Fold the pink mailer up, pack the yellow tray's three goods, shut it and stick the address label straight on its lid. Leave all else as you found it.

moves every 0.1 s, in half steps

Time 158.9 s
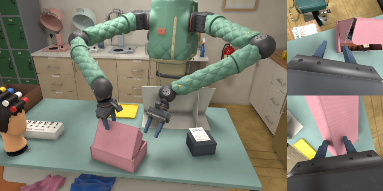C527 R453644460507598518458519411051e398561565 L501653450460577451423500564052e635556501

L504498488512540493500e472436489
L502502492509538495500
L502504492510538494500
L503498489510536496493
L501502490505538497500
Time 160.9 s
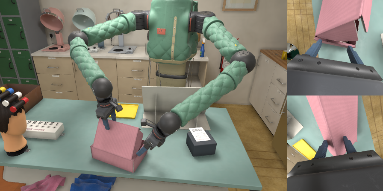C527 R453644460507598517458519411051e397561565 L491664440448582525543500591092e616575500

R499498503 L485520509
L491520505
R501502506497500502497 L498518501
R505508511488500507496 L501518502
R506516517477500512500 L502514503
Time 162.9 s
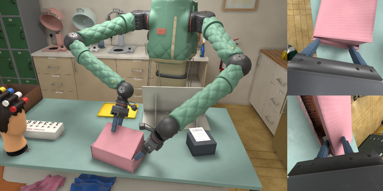C527 R457660468477585452465447423040e386567577 L489669440447581525542500591096e613580501

hold
hold
R501498502
Re510500489
Le471508499
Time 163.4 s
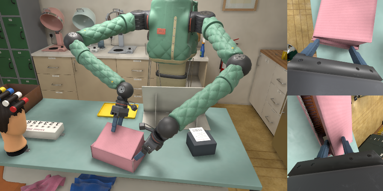C527 R457660468477585453464447423040e386566577 L489669440447581525542500591096e613580501

hold
hold
hold
R503506508505500497510
R507514515515500493522
R508520521524500490500
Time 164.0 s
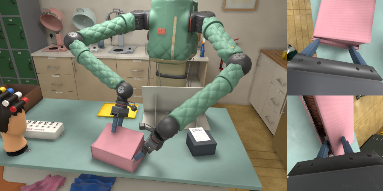C527 R457662469479587456463452421044e386566577 L489669440447581525542500591096e613579501

R508516521528500488524
R509516518528500488500
R508518516523500488500 L502508503
R506518513518500491500 L507498500
R504516510515500493500 L513484499
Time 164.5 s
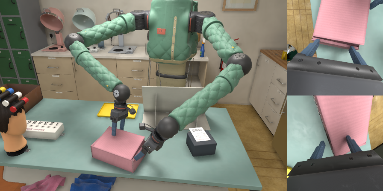C527 R459666472488596476459473413068e387568576 L490669440447581525542500591096e613579501

R503516508511500495500e518510484 L522462494
R501516506508500497500e520512483 L530442491497498499497
R500510504 L544444499494498501500
R500508504 L559456504490494506492
L579474514481492512500e590492517
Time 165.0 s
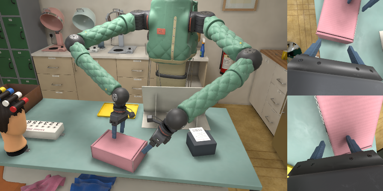C527 R459670473490598481459479411068e389568574 L499658439446582520540504591086e626572501

L596482523474488516493
R501500502 L607484525471486518500
L607484528472486520492e621502547
L605486529472486520500
R498498501 L601486529473486517493
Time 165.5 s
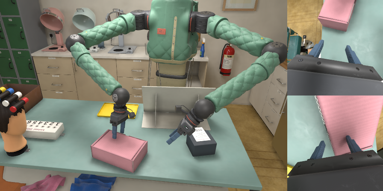C527 R459670473490598482459479411068e389569574 L526654445432573493526533591071e663567514

R497488502 L600486528473488517500
R497472502 L602484528471488518493e599504568
R496452500 L606482531471486518500
R492444498500500500490 L600480532473486517493
R474450492503500498500 L594482534474488516500
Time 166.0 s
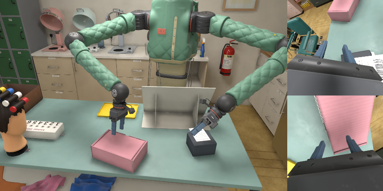C527 R459662473490598482459479411064e387565575 L554651452425557467508557581050e691565534

R457462487509500495482 L584484533476488515492e559498558
R454474486509500495500 L563488529481490514500e538494538
R459482488507500496500 L542492526485492509500e524494523
R468488489505500497500 L524498523490494506500e508498509
R469488491506500499500 L522492520489494505500
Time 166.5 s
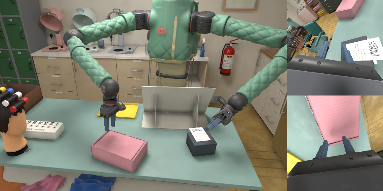C527 R449656469494599488458486410046e385562577 L570649457422543453496570571042e703562546

R470488493506500499500 L527494521489494505500
R470486493505500497488 L527492521490494506500
R454480486507500496500e510496489 L533498538
R431472477511500495482 L544506560
R429470476513502494500 L546514575498500501500
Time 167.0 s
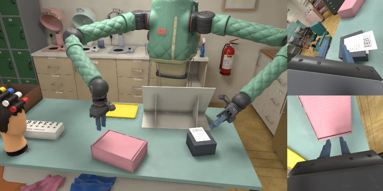C527 R438652464497600495458494409028e384560577 L580649465423537448490574567042e711562556

R442478482511502495500 L538518585
R463486490505500497500 L527516575
L520514558
R497498502500500500500 L509508537
hold
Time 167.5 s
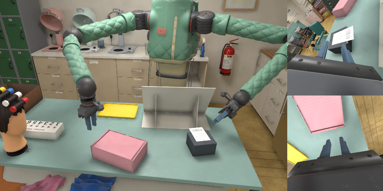C527 R429649462499600500458500409028e385560577 L588654480423536448490574566042e717561566

hold
hold
hold
R498496504
hold
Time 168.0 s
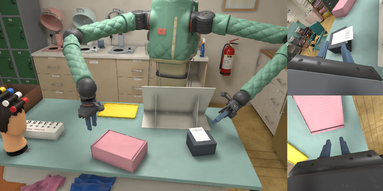C527 R429649462499600500458500409028e385560577 L588654481423536448490574566042e718561566

R496496505 L495494508
hold
R498496504
hold
hold
L491508508
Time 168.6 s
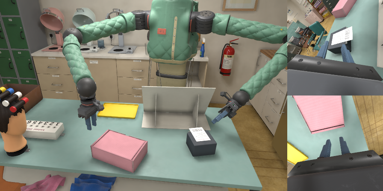C527 R429649462499600500458500409028e385560577 L588654481423536448490574566042e718561566

L482524516
L471540522e472524459
L465550527e464528449
L459542521e465528451
L457532515
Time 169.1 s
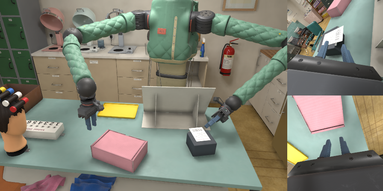C527 R429649462499600500458500409028e385560577 L580665486422536448490574566042e712566559

L460516504
L461504498
L467498497
L474496500499500498488
L484492501
